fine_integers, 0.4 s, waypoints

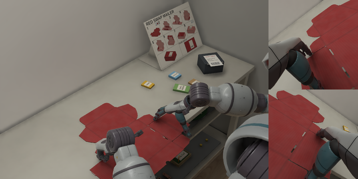R 629 -161 14, -8 4 -100, 100 4 -8, 119, tips 22 -31 145, 34 159 137, 9 169 142. L 673 207 23, -8 -1 -100, -100 0 8, 81, tips 21 14 152, 22 -121 155, 8 -54 93. Base. Camera -90 835 1154, 56 -57 -60, -71 -70 0
62882,-16107,1393,-21121,-21998,398,11900,2235,-3124,14464,3422,15913,13720,892,16859,14212,67334,20656,2324,21767,-21778,-810,8088,2144,1376,15184,2206,-12099,15496,841,-5404,9274,0,0,0

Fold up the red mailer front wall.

62177,-15960,1193,-21060,-21895,533,11900,2226,-3155,14492,3427,15911,13720,-186,16161,14765,67260,20587,1886,21784,-21602,-1116,7794,2134,1349,15194,2283,-11496,15654,839,-5402,9264,43,0,3
